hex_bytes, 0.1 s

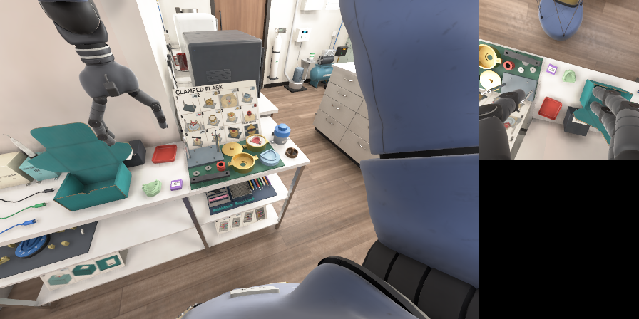R -309 272 402, -1 100 0, -87 -1 -50, 123, tips 0 -75 178, 15 71 178, -15 71 178. Camera 560, 0 71 71, 100 0 0

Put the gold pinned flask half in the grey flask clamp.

8486BD80B8007FD77837C800824805800800800800800800
